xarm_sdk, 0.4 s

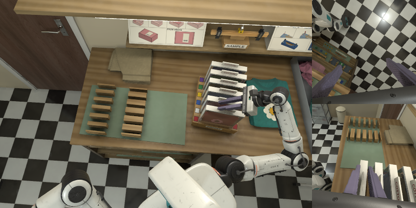R 291 -431 323, 49 48 -73, 70 -72 0, 22. L 260 528 332, 8 -6 -100, -7 100 -6, 128. Base. Camera 148 47 1253, 33 -21 -92, -56 -83 -1
right.set_servo_cartesian([290.5, -430.8, 323.2, -179.9, -43.2, 44.1])
right.set_gripper_position(144)
left.set_servo_cartesian([259.6, 528.2, 331.6, -176.4, 4.4, -176.0])
left.set_gripper_position(850)
base.move(0.0, 0.0, 0.0)

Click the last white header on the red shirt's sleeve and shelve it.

right.set_servo_cartesian([347.5, -374.9, 366.7, -179.8, -43.3, 44.1])
right.set_gripper_position(396)
left.set_servo_cartesian([259.7, 528.3, 331.5, -176.4, 4.4, -176.0])
base.move(0.2, 0.1, 0.0)
